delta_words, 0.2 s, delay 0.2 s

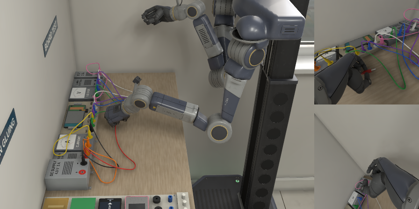R -58 668 1662, -88 42 -22, -24 0 97, 10, tips 18 29 107, 18 65 108, 7 43 74, -10 40 66, -21 39 59. L -153 982 1369, 3 91 42, 100 -2 -5, 0, tips 18 -36 106, 19 -57 107, 7 -44 63, -10 -40 57, -21 -40 52. Base. Camera 999, 0 55 84, 100 -1 0

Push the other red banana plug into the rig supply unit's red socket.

R right 0t500500500i500500500m500500500l500500499 L right 1 up 18 near 3 tipnear 3t500496498i501505497m500499499r499498499l500499499 B500500500
